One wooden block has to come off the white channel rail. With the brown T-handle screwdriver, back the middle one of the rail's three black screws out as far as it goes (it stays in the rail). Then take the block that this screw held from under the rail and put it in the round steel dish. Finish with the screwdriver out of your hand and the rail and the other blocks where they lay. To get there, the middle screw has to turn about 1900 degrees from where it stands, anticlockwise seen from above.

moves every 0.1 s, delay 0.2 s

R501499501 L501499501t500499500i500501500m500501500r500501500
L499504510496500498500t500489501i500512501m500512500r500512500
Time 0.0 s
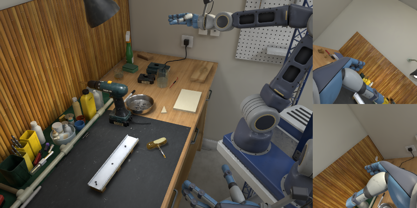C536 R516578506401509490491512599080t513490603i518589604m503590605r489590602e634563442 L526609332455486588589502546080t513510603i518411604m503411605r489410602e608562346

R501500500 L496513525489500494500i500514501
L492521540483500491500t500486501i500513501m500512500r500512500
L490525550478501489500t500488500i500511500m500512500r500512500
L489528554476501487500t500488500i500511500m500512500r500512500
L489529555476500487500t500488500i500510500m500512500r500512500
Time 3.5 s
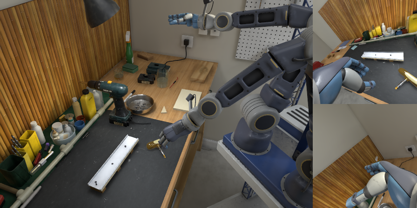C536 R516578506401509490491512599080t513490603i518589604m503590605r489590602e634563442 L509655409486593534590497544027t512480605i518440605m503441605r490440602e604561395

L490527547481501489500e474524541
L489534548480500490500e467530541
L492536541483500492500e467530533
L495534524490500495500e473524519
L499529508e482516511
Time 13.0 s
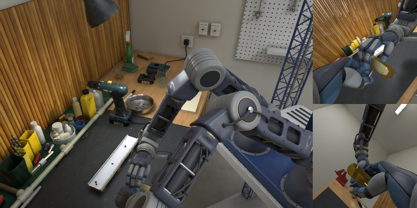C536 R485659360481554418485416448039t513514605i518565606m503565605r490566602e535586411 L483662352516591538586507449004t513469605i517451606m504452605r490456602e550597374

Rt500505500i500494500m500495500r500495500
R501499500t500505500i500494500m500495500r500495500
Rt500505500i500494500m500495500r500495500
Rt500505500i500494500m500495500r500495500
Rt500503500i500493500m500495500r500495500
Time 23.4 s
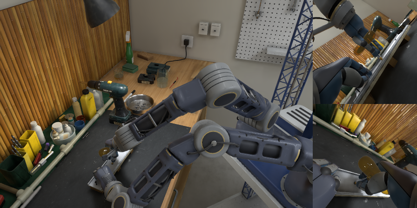C536 R455683412490599496443498582001t513530603i518547605m504540604r490543601e542589393 L448689396460574553545567441000t512461602i519457606m503458605r489458602e538627381

Lt501499500m501502499r500504500
Rm500500501
Lt502498500i499506498r500502500
Rt502511496i499493497 L501503500t502497500r500498500
Rt502516494i499490496m500498499r500499500 L501505500t502496499i499507497m500503498
L501506501t501499500i499508497m500503499r500502500
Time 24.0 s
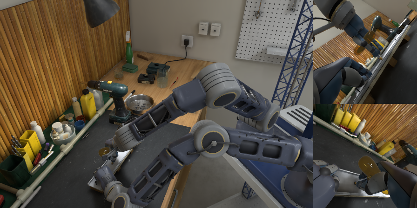C536 R455683412490599496443498582001t513529603i518546605m504540604r490543601e542589393 L448689396459574553545567441000t512460602i518456606m504458605r489461602e538627381

Rt503517494i500489496m500497499 L501506501
Rr500499500
hold
hold
R501507500501500498500 L501507501
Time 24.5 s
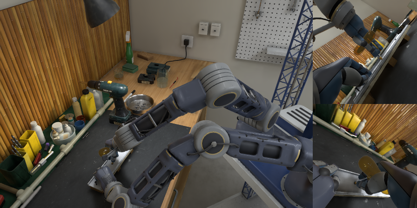C536 R455683412490599496443498582000t513530603i519546605m504539604r490542601e542589393 L448689396459574553544567441000t512460602i518456606m504458606r489462603e538627380

R500510499502499495500
R500510500502491496500
R501509501501480498500t502515494i498490496m500498499r500499500 L501508501
R501509501500468500500
R502509502500460500500
R502508503500455499500
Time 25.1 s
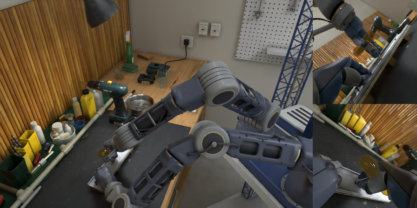C536 R454684411495600497428499569000t513531603i519545605m504537603r489541601e541586397 L448689396459574554544568441000t512459602i518456606m504458606r489462603e538627380

R502509502500455499500
R503509502500463500500
R503509502501473500500
R503509501501477499500
R503510501500478499500
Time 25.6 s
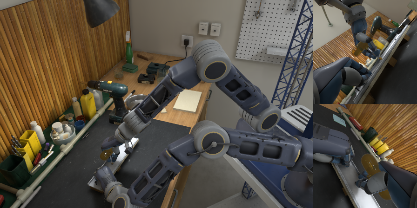C536 R454684411498600494401498510000t515530603i518546605m504536602r490541601e539580416 L448689396459574554544568441000t512459602i518456606m504457606r489462603e538627380

R503510502500478499500
R503510502500479499500
R502510502500480499500
R502509502500481499500
R502509502500481499500
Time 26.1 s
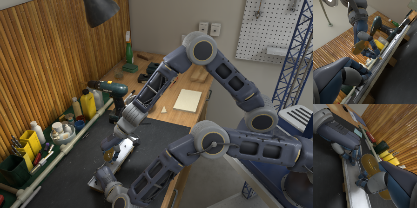C536 R454684411500600494404498474000t515531603i518546605m504536602r490541601e535582444 L448689396459574553544568441000t512459602i518456606m504458606r489462603e538627380

R502509502500479500500e491540551
R502509502500473500500e490555555
R502509502501466500500
R502508503500461500500
R502508502500458500500
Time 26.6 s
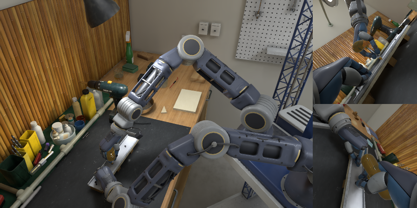C536 R454684411502600495419499441000t515530603i518545605m504536602r490541601e531601474 L448689396459574553544568441000t512459602i518456606m504458606r489462603e538627380

R501508502500455499500
R501508502500453499500
R501508502500452500500e475539470
R501508501500452501500e475529460
R501508501501452500500e476520449
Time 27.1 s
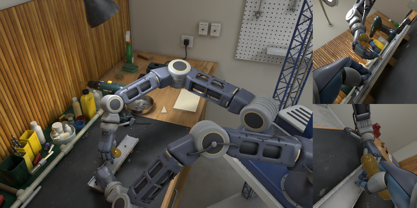C536 R454684411506600498481499402000t515531603i518546605m504536603r490541601e522631481 L448689396459574553544568441000t512459602i518456606m504458606r489462603e538627380

R501508501501452500500
R501508501501457500500
R502508501501466500500
R502505501501479500500
R501501501500494500500
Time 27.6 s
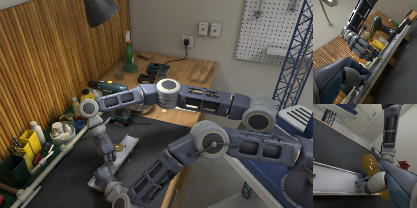C536 R454683412505600502559499419000t515531603i518546605m504536603r490541601e510639455 L448689396459574553544568441000t512459602i518456606m504458606r489462603e538627380

R501495501500503500500
R501489501
R501486501500506500500
R501491500500517500500
R501497501500531500500e513497548
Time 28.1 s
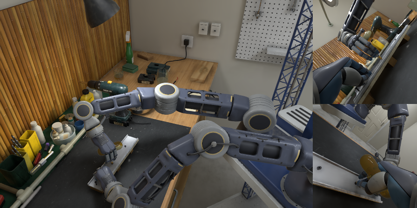C536 R454682412505600503569499428000t514531603i518546605m504537603r490541601e509638449 L448689396459574554544568441000t512459602i518456606m504457606r489462603e538627380

R501498501500545501500
R501498501500554501500e528488566
R502498501500558500500
R502498500499556500500t502514495m500498498r500499500
R501498501499550501500e527457523
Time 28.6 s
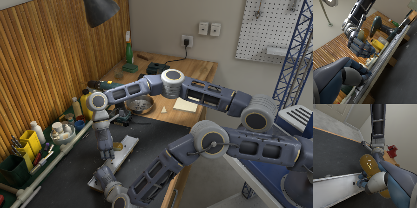C536 R454680412506600501513500401000t514532603i518546605m504537603r490541601e517633474 L448689396459574553544567441000t512459602i518456606m504458606r489462603e538627380

R501499501499546501500
R502499500499541501500 L502508500
R502499500499535501500
R501499499500532500500
R501499499500531500500
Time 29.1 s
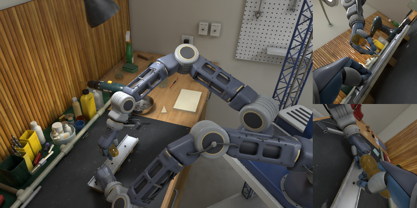C536 R455680412504600496430500429000t514532603i518546605m503537602r490540601e530608481 L448689396459574553544568441000t512459602i518456606m504457606r489462603e538627380

R501498500500529501500
R501497501500526501500 L501508501
R501497501500525500500
R501498501500525500500
R501499501500527500500e509493442
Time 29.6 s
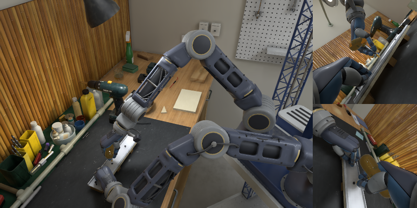C536 R455680412501600495403499475000t514532603i518546605m503537602r490540601e536581448 L448689396459574553544568441000t512459602i518456606m504457606r489462603e538627380

R500498501500532500500
R500499501501536500500
R500499500501541500500
R501500501501549500500
R501500501501555500500t503514495i498489495m500499500r500499500e487521474
